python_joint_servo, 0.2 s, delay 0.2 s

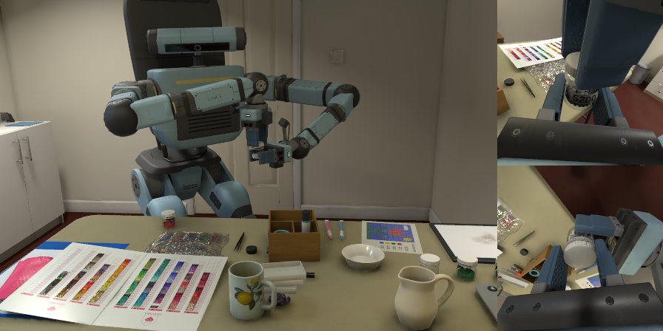R joints 87 27 -79 104 90 -100 -123, 542 -80 235, -1 0 -100, -34 94 0, 39. L joints 85 27 -108 101 -135 -23 -146, 541 -79 186, 0 -100 0, -100 0 0, 38. Torso joints 181. Camera 1594 -880 505, -78 57 -25, 59 80 -3
right.servo_j([1.517, 0.471, -1.381, 1.814, 1.570, -1.749, -2.153])
right.gripper.move(0.039)
left.servo_j([1.487, 0.464, -1.886, 1.759, -2.358, -0.403, -2.541])
left.gripper.move(0.038)
torso.move(0.181)

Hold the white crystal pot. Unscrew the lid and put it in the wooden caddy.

right.servo_j([1.510, 0.475, -1.371, 1.820, 1.557, -1.746, -2.790])
right.gripper.move(0.029)
left.servo_j([1.562, 0.421, -1.980, 1.711, -2.395, -0.534, -2.464])
left.gripper.move(0.000)
